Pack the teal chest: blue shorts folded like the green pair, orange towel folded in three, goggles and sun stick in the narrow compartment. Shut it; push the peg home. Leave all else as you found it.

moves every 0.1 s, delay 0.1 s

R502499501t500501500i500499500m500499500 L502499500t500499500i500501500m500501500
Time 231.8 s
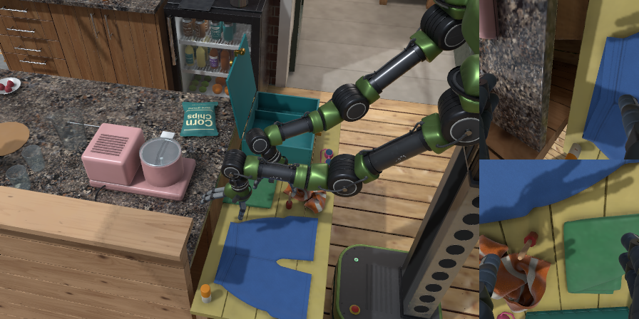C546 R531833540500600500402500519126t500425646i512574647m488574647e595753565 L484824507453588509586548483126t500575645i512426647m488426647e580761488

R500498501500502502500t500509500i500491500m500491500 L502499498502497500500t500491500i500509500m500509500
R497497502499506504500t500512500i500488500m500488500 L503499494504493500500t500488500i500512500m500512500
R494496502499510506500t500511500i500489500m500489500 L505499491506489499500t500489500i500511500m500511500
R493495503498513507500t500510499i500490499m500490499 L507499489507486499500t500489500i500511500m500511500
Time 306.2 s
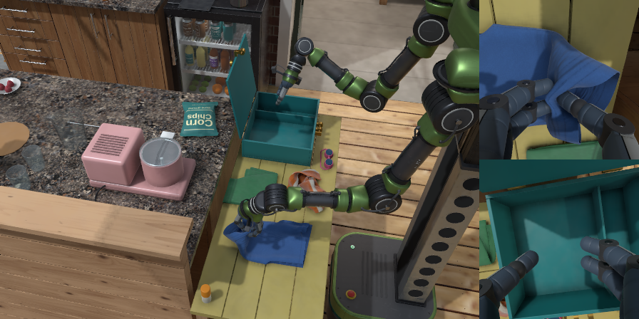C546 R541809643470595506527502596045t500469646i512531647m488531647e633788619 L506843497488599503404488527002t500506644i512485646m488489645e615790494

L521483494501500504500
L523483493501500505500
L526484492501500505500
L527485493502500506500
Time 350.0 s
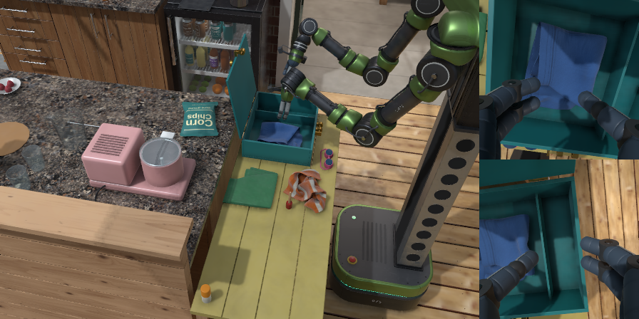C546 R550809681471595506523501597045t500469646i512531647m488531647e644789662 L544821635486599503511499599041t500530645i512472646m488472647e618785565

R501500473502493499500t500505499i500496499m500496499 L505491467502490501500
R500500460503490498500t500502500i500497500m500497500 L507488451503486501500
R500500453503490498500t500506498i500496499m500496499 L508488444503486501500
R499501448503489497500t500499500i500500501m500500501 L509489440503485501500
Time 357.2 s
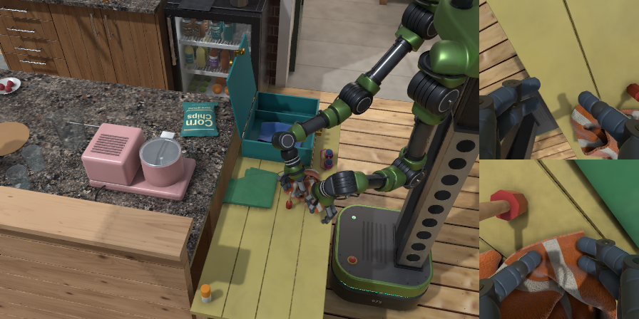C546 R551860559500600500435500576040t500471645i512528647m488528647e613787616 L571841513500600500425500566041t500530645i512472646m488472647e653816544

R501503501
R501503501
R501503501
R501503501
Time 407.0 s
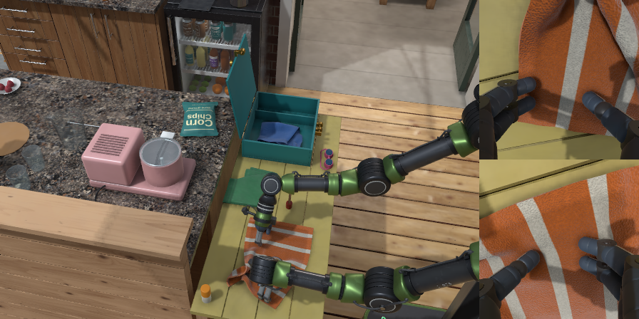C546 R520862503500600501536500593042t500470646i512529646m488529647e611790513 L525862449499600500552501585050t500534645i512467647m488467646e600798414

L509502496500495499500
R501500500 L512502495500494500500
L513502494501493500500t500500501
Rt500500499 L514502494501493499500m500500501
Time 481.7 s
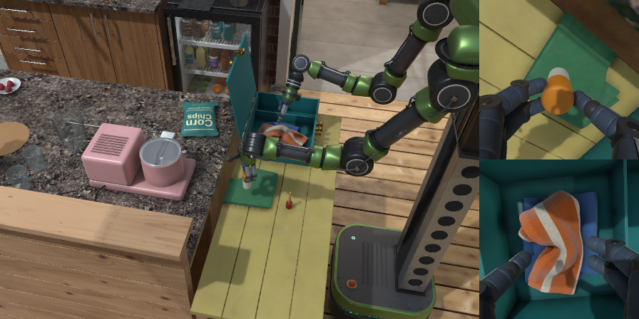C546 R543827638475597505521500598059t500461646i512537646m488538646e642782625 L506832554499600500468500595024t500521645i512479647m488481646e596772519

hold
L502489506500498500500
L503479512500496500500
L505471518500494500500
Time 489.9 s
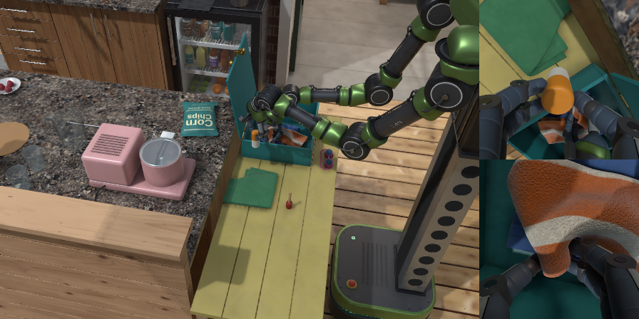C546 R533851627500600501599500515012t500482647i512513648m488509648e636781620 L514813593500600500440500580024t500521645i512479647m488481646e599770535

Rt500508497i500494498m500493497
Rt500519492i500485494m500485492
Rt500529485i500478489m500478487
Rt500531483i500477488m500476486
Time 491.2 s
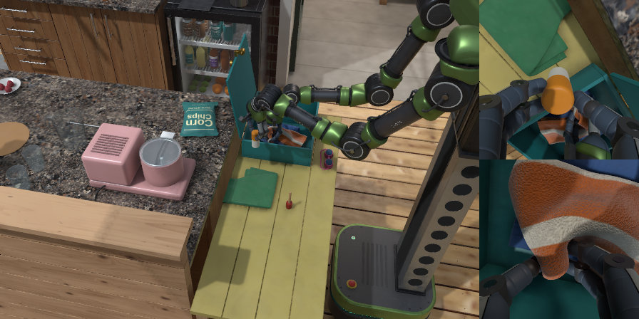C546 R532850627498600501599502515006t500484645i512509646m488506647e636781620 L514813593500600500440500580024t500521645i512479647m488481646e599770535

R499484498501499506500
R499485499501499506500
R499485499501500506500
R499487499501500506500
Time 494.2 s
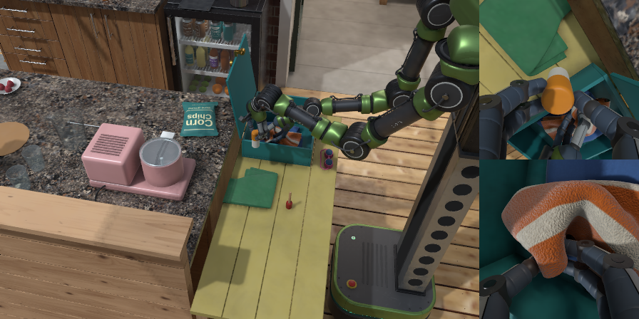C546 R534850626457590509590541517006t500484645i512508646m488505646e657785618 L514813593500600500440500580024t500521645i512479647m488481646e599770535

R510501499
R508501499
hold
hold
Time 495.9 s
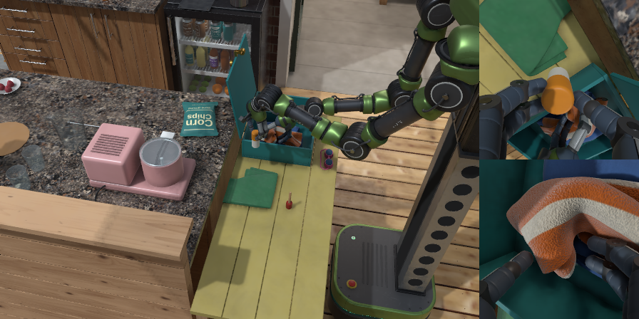C546 R535849625457590509589541517057t500463646i512538647m488536647e659785618 L514813593500600500440500580024t500521645i512479647m488481646e599770535

R498497499
R498497499
hold
hold
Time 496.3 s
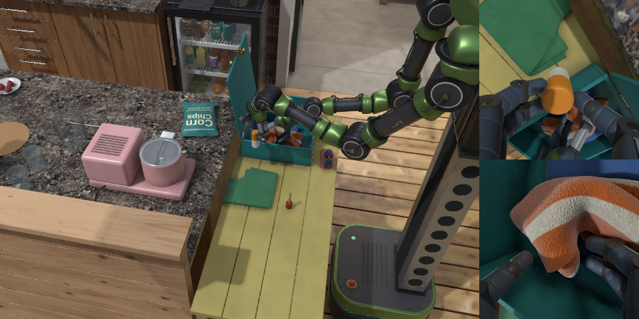C546 R534848625457590509589541517056t500463646i512536647m488536647e658785618 L514813593500600500440500580024t500521645i512479647m488481646e599770535

hold
R502491500499500497500
R504484501499500495500
R505478501499500493500
R506477502499499492500
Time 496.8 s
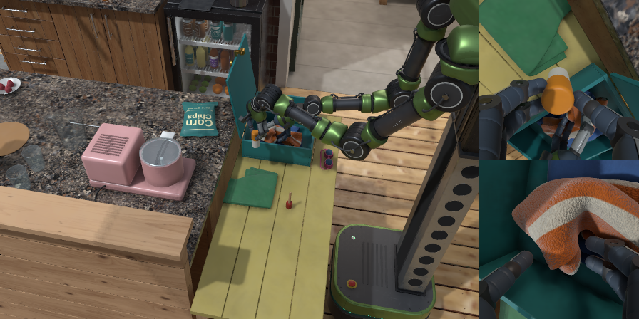C546 R534846625459591508590539517056t500463646i512536647m488536647e657785618 L514813593500600500440500580024t500521645i512479647m488481646e599770535

R507478502500495493500
R507480503502490494500 Lm500507499
R508482505504485494500
R508482506505482495500
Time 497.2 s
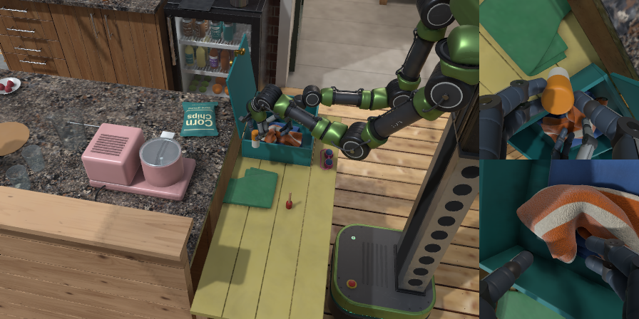C546 R536839626467594506592531522056t500463646i512536647m488536647e657785618 L514813593500600500440500580024t500521645i512479647m488481646e599770535

R509483507505480495500
R509484507505479496500 Lm500508497
R509486508506479496500 Li500513495
R508487508506479495500 Lt500487496m500509497
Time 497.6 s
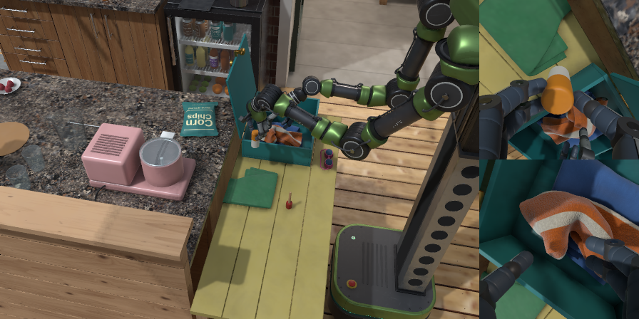C546 R539833629471596505587524544056t500463646i512536647m488536647e656785619 L514813593500600500440500580024t500521645i512479647m488481647e599770535

R507489507506479496500
R506491506505479497500 Li500513496
R506493506505479498500
R506493505505479498500
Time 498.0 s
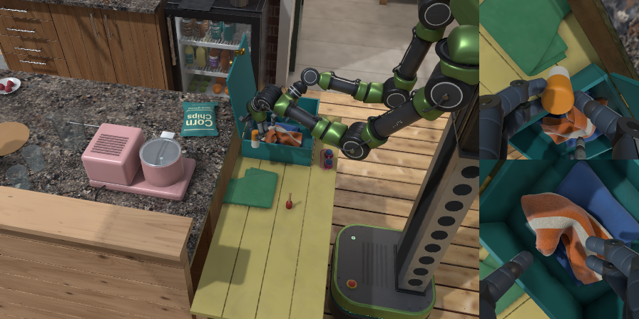C546 R541830631474596505573516566056t500463646i512536647m488536647e653785620 L514813593500600500440500580024t500521645i512479646m488481646e599770535

R506493505506479498500
R505494504506479498500
R505495504505480499500
R504496504505481499500
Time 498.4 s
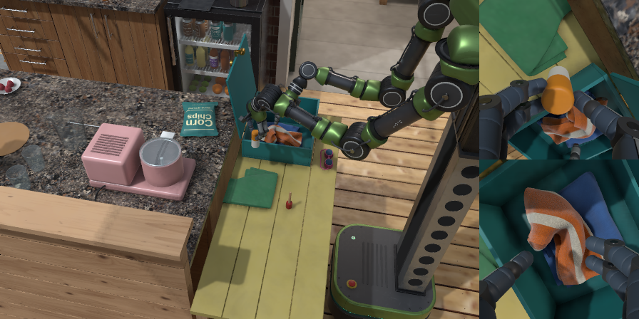C546 R543828633475597505554510583056t500463646i512536647m488536647e650784621 L514813593500600500440500580024t500521645i512479646m488481646e599770535

R504496504505482499500
R503497503505482499500
R503498502504483499500
R502498502503485499500
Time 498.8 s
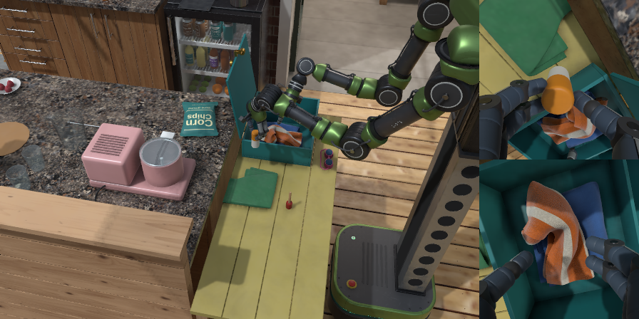C546 R544827635474597505534504594056t500463646i512536647m488536647e647784623 L514813593500600500440500580024t500521645i512479646m488481646e599770535

R502498501502491499500
hold
hold
hold
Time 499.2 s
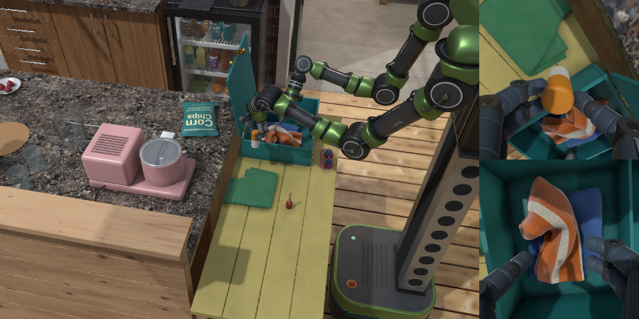C546 R545826636475597505522501598056t500463646i512536647m488536647e644783624 L514813593500600500440500580024t500521645i512479646m488481646e599770535

R495501499501500503500
R488504499502500506500
R482506498502500508500
R480507498502500510500
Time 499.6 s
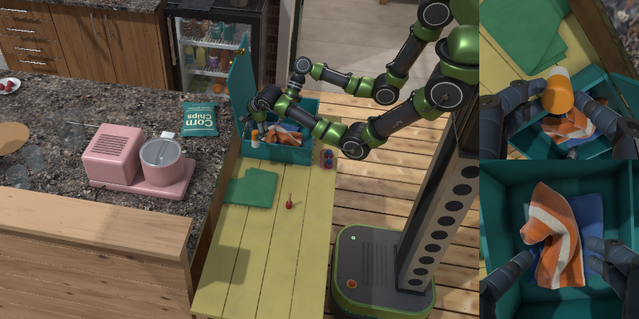C546 R542827635471596506521501598056t500463646i512536647m488536647e644783624 L515813593500600500440500580024t500521645i512479646m488481646e599770535

R478507497502499511500
R477508497503499511500
R477508497503500511500
R478507498503500511500
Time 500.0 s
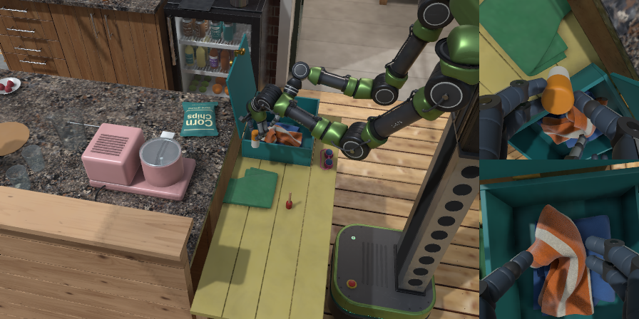C546 R534830635460591508521501598056t500463646i512536647m488536647e643783623 L514813593500600500440500580024t500521645i512479646m488481646e599770535

R480506498502500510500
R483506498502500509500
R489504498
R495502499501500503500
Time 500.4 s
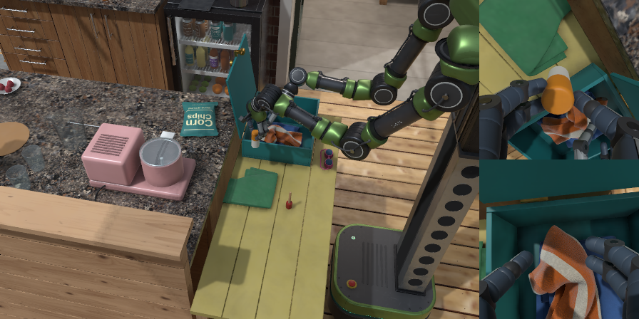C546 R526833634450586510521500598056t500463646i512536647m488536647e642782623 L514813593500600500440500580024t500521645i512479646m488481646e599770535

hold
R501499499
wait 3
R498503501500500499500t500496500i500504500m500504500
R495507502499500497500
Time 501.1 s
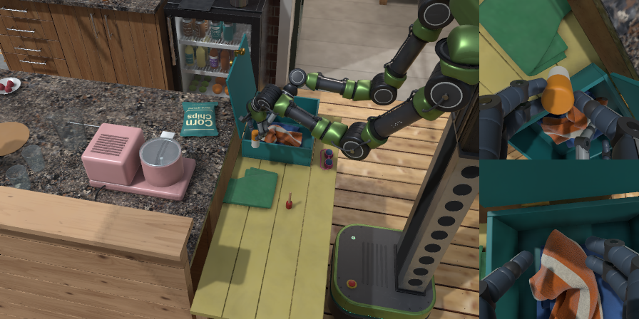C546 R525833634448585511521500598056t500463646i512536647m488536647e642782623 L514813593500600500440500580024t500521645i512479646m488481646e599770535

R492511504499500495500i500503500
R490513504498500494500
R491515504498500494500
R491515504498500494500
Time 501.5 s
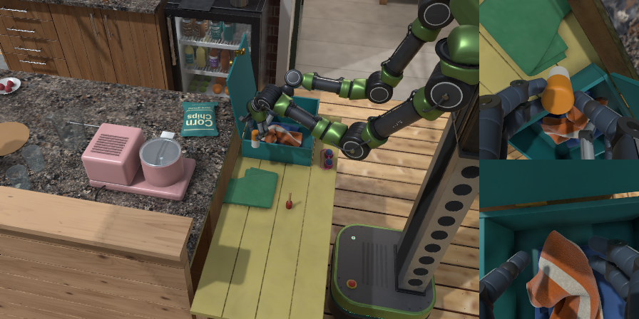C546 R523836635453587510521500598063t500459646i512540647m488540647e637781625 L514813593500600500440500580024t500521645i512479646m488481646e599770535

R492516503499500493500
R493517502499500493500
R495518501499500494500
R496518501
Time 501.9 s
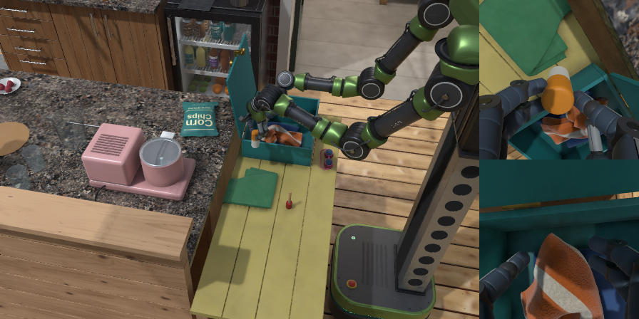C546 R520843637460591508521501598063t500459646i512540647m488540647e629778627 L514813593500600500440500580024t500521645i512479646m488481646e599770535

R497517500
R498517500
R499515500
R500514500500500500500
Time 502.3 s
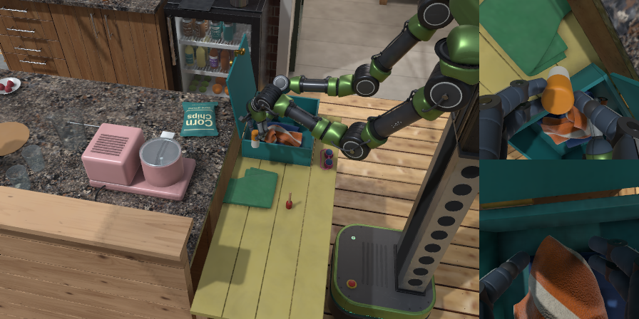C546 R518849637463593507521501598063t500459646i512540647m488540647e624775628 L514813593500600500440500580024t500521645i512479646m488481646e599770535

R501509500
hold
hold
R501499499
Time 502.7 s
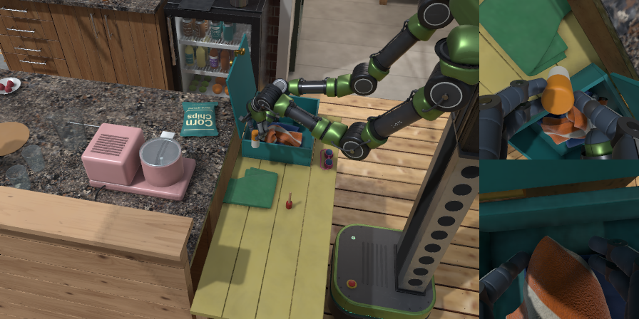C546 R518853637463593507521501598063t500459646i512540647m488540647e622774629 L514813593500600500440500580024t500521645i512479646m488481646e599770535

hold
Rt500504500i500496500m500496500
Rt500505500i500495500m500495500
Rt500505500
Rt500505500i500495500m500495500
Rt500505500i500495500m500495500
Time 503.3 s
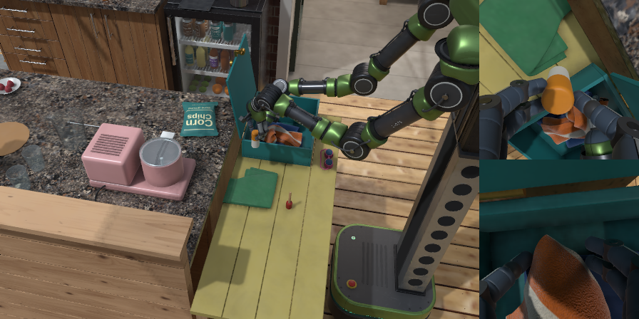C546 R518853637463593507521501598055t500464646i512535647m488536647e622774629 L514813593500600500440500580024t500521645i512479646m488481646e599770535

Rt500505500i500495500m500495500
Rt500505500i500495500m500495500
Rt500505500i500495500m500494500
Rt500505500i500495500m500494500
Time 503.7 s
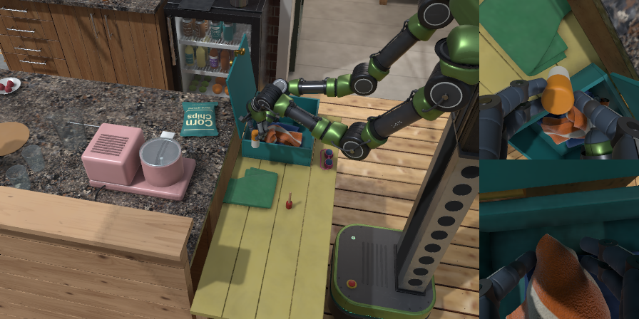C546 R518853637463593507521501598044t500469646i512530647m488530647e622774629 L514813593500600500440500580024t500521645i512479646m488481646e599770535

Rt500505500i500495500m500494500
Rt500505500i500495500m500494500
Rt500505500i500495500m500494500
Rt500505500i500495500m500494500
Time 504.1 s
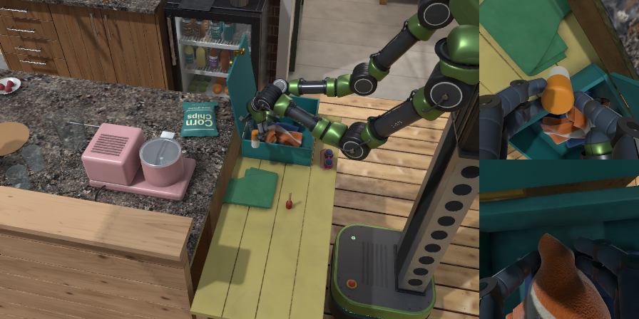C546 R518853637463593507521501598032t500475646i512524647m488523647e622774629 L514813593500600500440500580024t500521645i512479646m488481646e599770535

Rt500505500i500495500m500494500
Rt500505500i500495500m500494500
Rt500505500i500495500m500494500
Rt500506500i500495500m500494500 Li500512496m500510496
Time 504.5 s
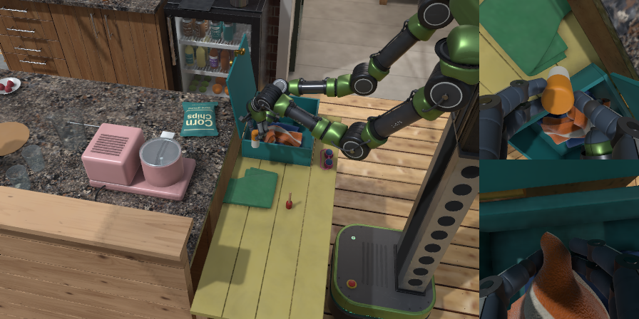C546 R518853637463593507521501598020t500481646i512518647m488517647e622774629 L514813593500600500440500580024t500521645i512479646m488481646e599770535

Rt500506500i500495500m500494500
Rt500506500i500495500m500493499
Rt500506500i500495500m500493499 Lt500490497i500510497m500507498
Rt500507499i500494500m500492499
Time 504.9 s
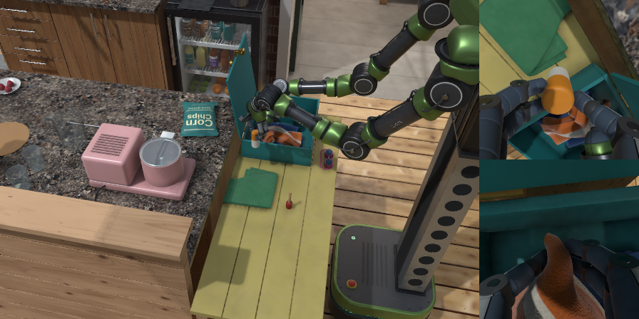C546 R518853637463593507521501598010t500486646i512513647m488513648e622774629 L514813593500600500440500580024t500521645i512479646m488481646e599770535

Rt500508499i500494500
Rt500502499i500493500m500494499
Ri500492499m500496498
Ri500491498
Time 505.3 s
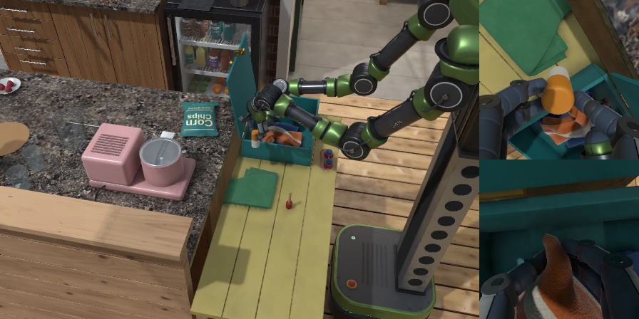C546 R518853637463593507521501598007t500486647i512510648m488511649e622774629 L514813593500600500440500580024t500521645i512479646m488481646e599770535

Ri500491498m500497498
Rt500515494i500490495m500488495
Rt500525487i500483490m500480491
Rt500532481i500477486m500475487
hold
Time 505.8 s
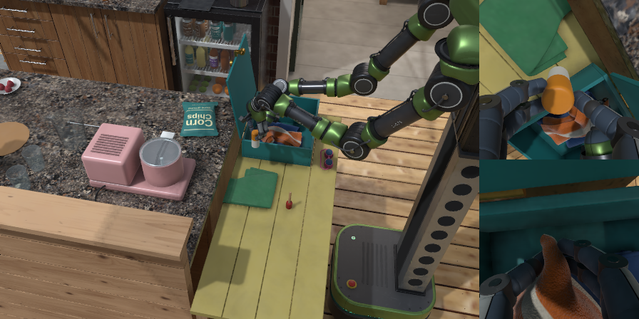C546 R518853637463593507521501598003t500487646i512507647m488508647e622774629 L514813593500600500440500580024t500521645i512479646m488481646e599770535

Rt500529483i500477488
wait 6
R501497502499504500500
R501495504497507500500
R501493506496510500500
R501493507495511501500
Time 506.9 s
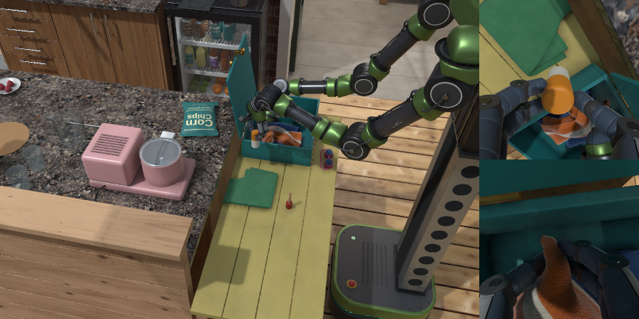C546 R518853638463593508524502597001t500489645i512506647m488507646e623775629 L514813593500600500440500580024t500521645i512479646m488481646e599770535

R502495508495512501500
R502496508495513501500t500528484
R503497508495513501500
R502498509495514501500
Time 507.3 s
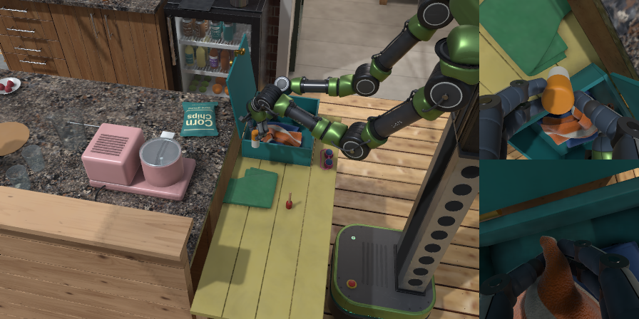C546 R518851641464593507537508592001t500489645i512506647m488507646e625776629 L514813593500600500440500580024t500521645i512479646m488481646e599770535

R503498510495514502500
R503499510494514502500
R504499510494514502500
R503498510494515501500
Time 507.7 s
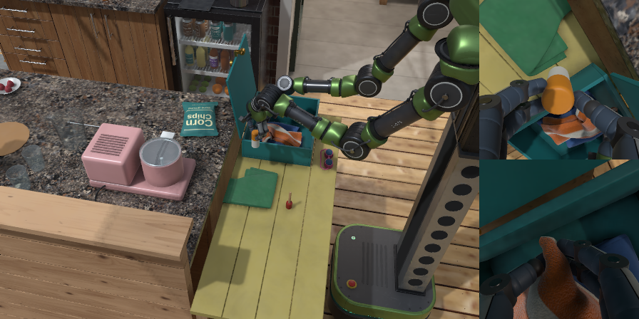C546 R519851644463593507552514584001t500489645i512506646m488507646e628777629 L514813593500600500440500580024t500521645i512479646m488481646e599770535

R503499510495515501500
R503499510495515501500
R504500510495514501500
R504500510495513502500
